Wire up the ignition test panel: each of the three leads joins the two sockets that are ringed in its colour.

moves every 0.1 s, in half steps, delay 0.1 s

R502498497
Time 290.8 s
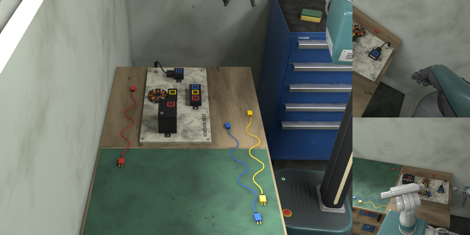C540 R565697673500600500401500510096t515488623i521606624m504606625r487607622l472604602e650676721

B499502500
B498508499
B496517498
B494527496
B491537495
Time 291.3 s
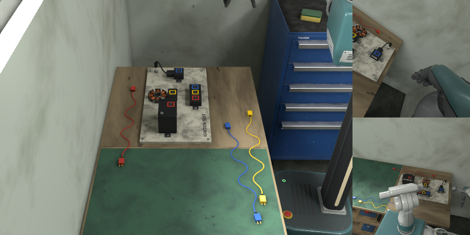C540 R565697672500600500401500511096t515488623i521606624m504606625r487607622l472604602e650676718

B490545494
B488551494
B487556493
B485562492
B485567491
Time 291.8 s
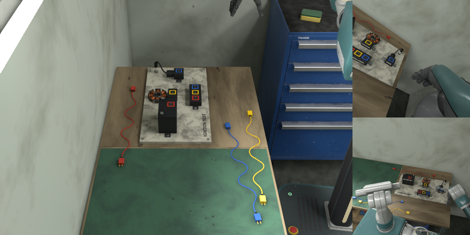C540 R570697647500600500401500513096t515488623i521606624m504606625r487607622l472604602e655676695

B484570491
B484572491
B483573491
B483573491
B483572491
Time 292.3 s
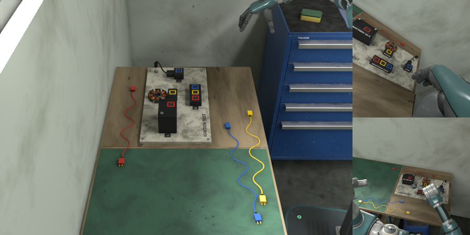C540 R575697616500600500401500516096t515488623i521606624m504606625r487607622l472604602e663676659

B484569491
B485566491
B486561492
B487556493
B488549494
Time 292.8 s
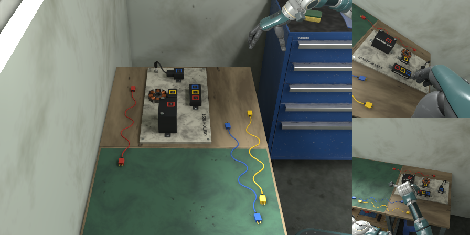C540 R580697584500600500402500519096t515488623i521606624m504606625r487607622l472604602e669676624

B490541495
B492533496
B494525497
B496517498
hold
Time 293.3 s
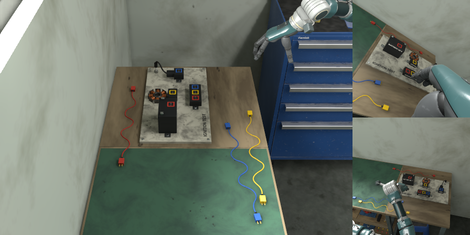C540 R582697564500600500402500521096t515488623i521606624m504606625r487607622l472604602e672676603

hold
hold
hold
hold
hold
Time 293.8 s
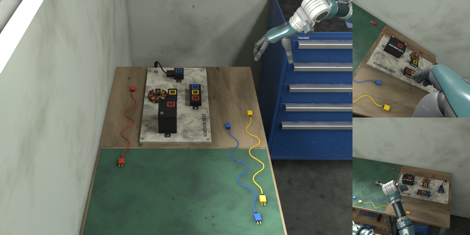C540 R582697564500600500402500521096t515488623i521606624m504606625r487607622l472604602e672676602

hold
hold
hold
E494499
R502498496 E474497
E443494
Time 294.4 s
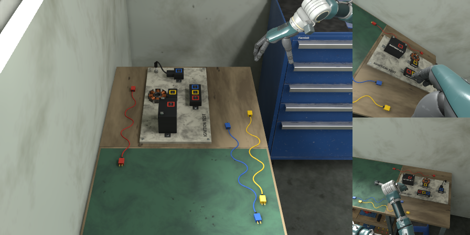C540 R582697563500600500402500521096t515488623i521606624m504606625r487607622l472604602e672676602

E408491
E378488
E358486
E351485
E358485
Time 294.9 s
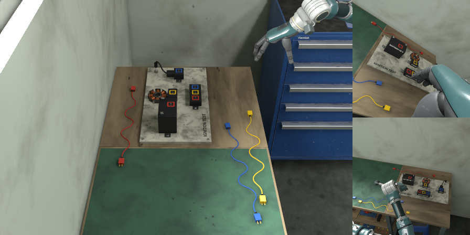C540 R582697563500600500402500521096t515488623i521606624m504606625r487607622l472604602e672676602

E379487
E410490
hold
hold
hold
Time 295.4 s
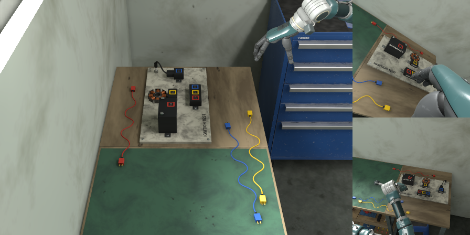C540 R582697563500600500402500521096t515488623i521606624m504606625r487607622l472604602e672676602

hold
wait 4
Ri499500500m500490500r500497501
Ri497500500m500466493r500476499l501488505
Ri495500500m501445471r501442481l504457504
Ri495500500m502450457r502440455l507437481
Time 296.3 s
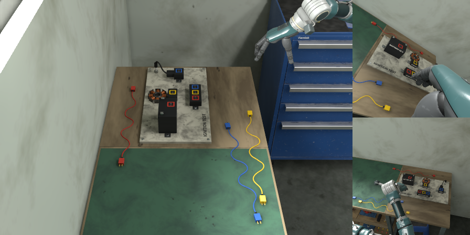C540 R582697563500600500402500521096t515488623i520606624m504593625r487600623l472602604e672676602

Rm502472461r503461449l506449456
Rm501492479r502489464l503477457
Rm501497492l500498474
Rm500500495r500500495l500501494
Rm500500496l501500498
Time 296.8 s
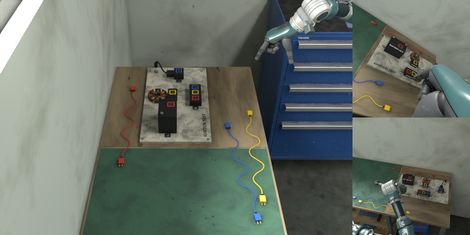C540 R582697563500600500402500521072t515488623i515605624m506544578r490540568l478538563e672676602

Rl501500498
hold
hold
R497498492506498501500t500505502i500490502
R490496487512496498500t500510502i500484502
R478500479522492498500t500511501i500484501
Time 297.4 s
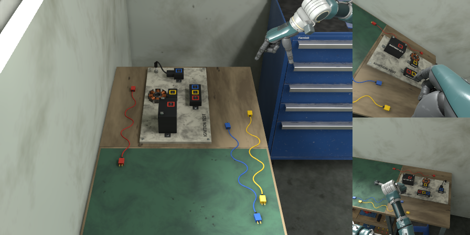C540 R582697563500600500402500521072t515488623i515605624m506544575r490540567l479539560e671676602

R465504472529488498500t500512500i500489500
R453512463533486497500t500510500i500489500
R444520458536488497500t500511500i500488500
R437536456537488499500t500512500i500489500
R434550455537486499500t500510500i500489500
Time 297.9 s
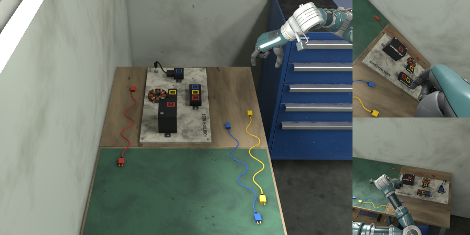C540 R572699557501597525401498511041t515506625i515581626m506544575r490540567l479539560e648683599

R436566459534486498500t500510500i500495500
R439576462534488498500t500509500i500496500e436534464
R444588468532488498500t500502499i500494499r500501499e450536466
R450596473529488498500t501517496i502479494m500500498r500501498l500501498e462538469
R461606480526490500500t500503500i500499500m500500499r500501500l500501500e476542473
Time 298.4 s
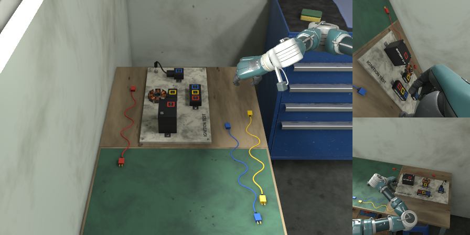C540 R555715549499585553400499500022t515520625i515570625m506543574r490540566l479539560e628691589

R469610486526490500500t501511498i501493498m500500499r500500499l500500499e483542475
R477610493523490500500t500495502i499511503m500500501r500500501l500500501e491542479
R482604497519492498500e495540481
R489592499514494499500t499495501e500536484
R493578501511496501500e503530488
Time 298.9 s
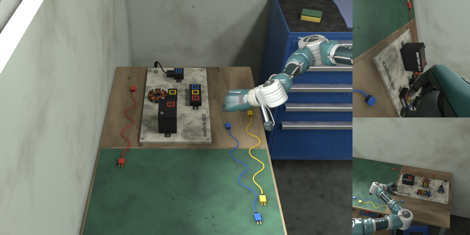C540 R547739547496573568400502492011t516527624i516564625m506543574r490540566l479539559e623702583

R497566502508496501500
R500556503506496501500
R501540502
R502524499503498500500
R502510499
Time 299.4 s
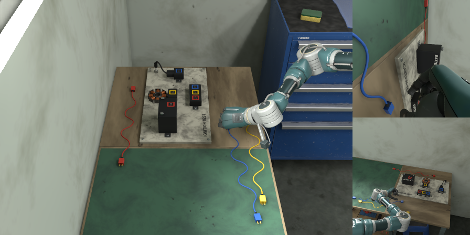C540 R545758548494568573401503489017t515524624i515569626m506543574r490541566l479539560e624708580

hold
hold
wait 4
R502498496
hold
hold
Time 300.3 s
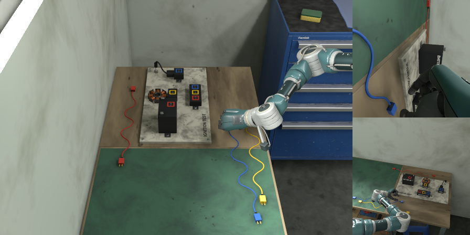C540 R545759548493567574401503488017t515524624i515569626m506543574r490541566l479539560e624709580

hold
R503504508
R506512518500500503500
R509522531500498503500
R510528538499496506500
R508532532
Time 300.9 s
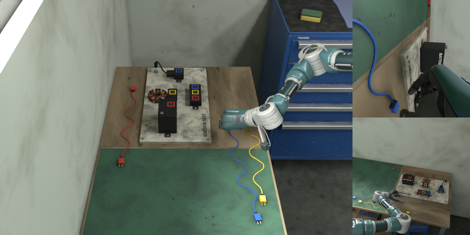C540 R546761550493567574401502488017t515524624i515569626m506543574r490541566l479539560e626709581

R505532516
R501524504
R500518500
Re498498501
hold
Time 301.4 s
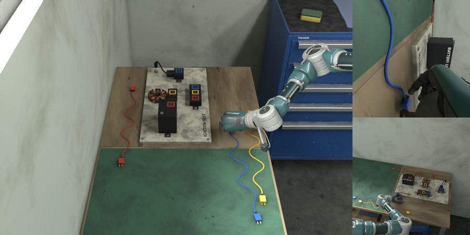C540 R547769556490567574401500487017t515524624i515569626m506543574r490541566l479539560e630711583

Ri500501500
R502500499
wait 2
Rt500502500i500497500
Rt500504500i500495500
Ri500495500
Rt500504501i500494500
Rt500503500i500494499
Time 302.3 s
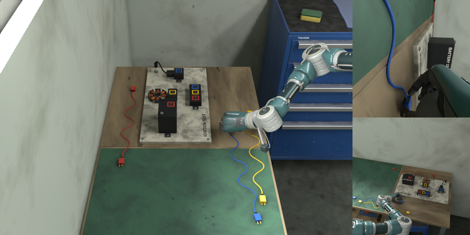C540 R547769556490567574401500487014t515526624i515567626m506543574r490541566l479539560e630710583

Rt500504500i501493500
Rt500505500i501494500
Ri501494500
Rt501504499i501495498
Rt501510496i502488495m500500498r500500497l500500498
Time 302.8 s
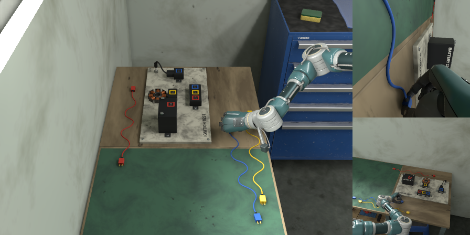C540 R547769556490567574401500487007t515530625i515561627m506543574r490541566l479539560e630710583

Rt502516494i503483493m500500497l501500497
Rt502517494r500500497
Rt501515495i502486495m500500497r500500497l501501497
Rt502516495i503484494m500500497r500500497
Rm500500497r500500497l500500498
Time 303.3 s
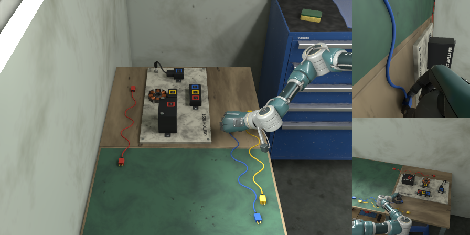C540 R547769556490567574401500487005t515532624i516560625m506544571r490540563l479540557e630710583

Rm500500497r500500497l500500498
Rm500500497l500500498
Rm500500497r500501497l500501498
hold
Rm500500497l500501498
R503496498t503522492i504478491r499501499
R502488499t502524491i504476490m500501498
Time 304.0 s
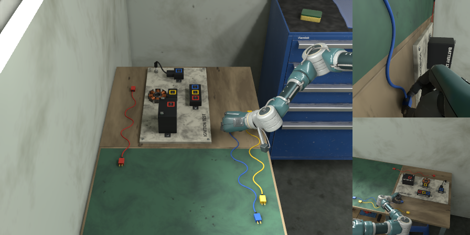C540 R547769556490567574401500487005t515532624i516560625m507544565r490541557l478541552e630710583

R502476499497502502500t503524491i503475489
R500460503494506505500m500501499r500501499
R496448511490512510500t506517495i501482493
R495450517484518515500t505511497i502489497r500501499l500501499
R493460521479522519500t504511497
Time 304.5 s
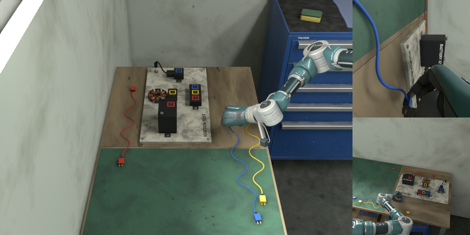C540 R547763557491569572401497490006t514532624i516559625m507545563r490542556l478541551e631708585

R493464523478524520500t502511497
R491468527476524521500t500511497e516488513
R491470530476524521500
R490472536476524521500
R490474536478524520500
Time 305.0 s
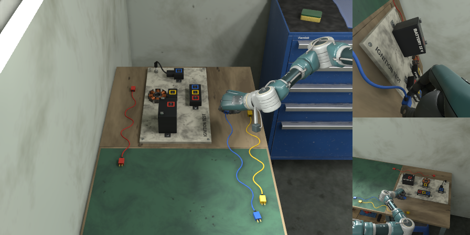C540 R544754564491581558403479513007t516531624i516560626m507545562r490543556l478542550e635706588

R488474540478524520500
R488476540478524520500
R489478544476524521500
R489480547476524521500
R488480546476524521500
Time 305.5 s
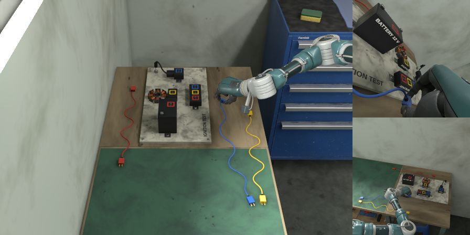C540 R541749573487589545412469536007t516531624i516560626m507545562r490543556l478542550e639704590

R488482546478524520500
R488484546478524520500
R487484548479524522500e511492507
R489486547477524523500
R489488547476524521500
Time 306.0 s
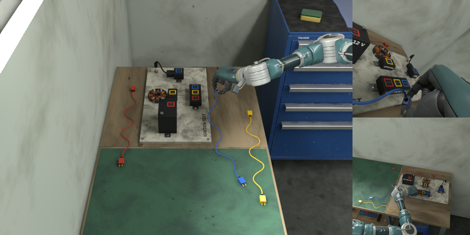C540 R537745586476593528431464562007t516531624i516560626m507545562r490543556l478542550e643703592

R488490546476524521500
R489492544478524520500
R491494543478524520500
R491494540476524521500
R491496537476524521500
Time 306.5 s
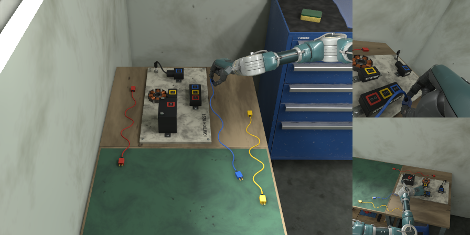C540 R534743598464592515453468582007t516531624i516560626m507545562r490543556l478542550e645704593

R492500535478524520500
R492502532478524520500
R494504531476524521500
R496506527476524521500t500511497
R497506522478524520500e498508497
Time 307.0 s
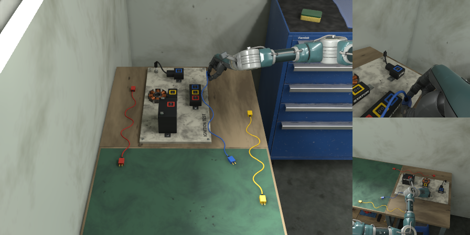C540 R531743607449586505477480595007t516531624i516560626m507545562r490543556l478542550e645706592

R498508517478524520500e496508495
R500510513479524519500
R501512507482520516500
R501510504487514513500
R501506502493508508500
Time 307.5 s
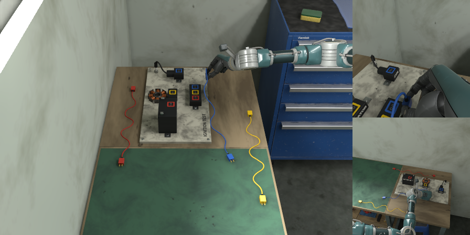C540 R530745611437578502497496600007t515531624i516560626m507545562r490543556l478542550e645709590

hold
R500498497498500501500
hold
R500496497500500500500
hold
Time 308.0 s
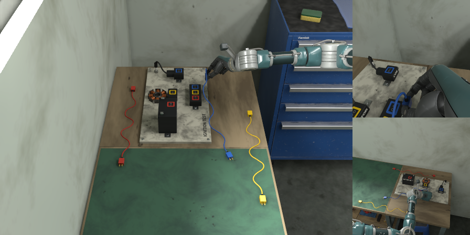C540 R529747612433575501502501600007t515531624i516560626m507545562r490543556l478542550e645710590

R502498496
hold
R503498498
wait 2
R492502499t502513496i502487495
R479506499t502514496i502486495
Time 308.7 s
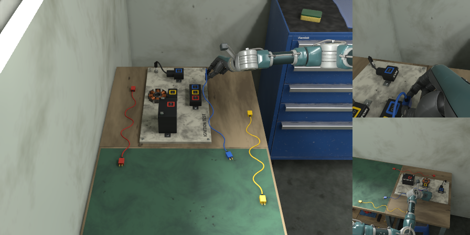C540 R529747612434575501502501600007t515531624i516560626m507545562r490543556l478542550e645710590

R462514500503502500500
R452518500
R454520500
R467520501501502502500t502516495i502485494
R487516500t502514496i502486495
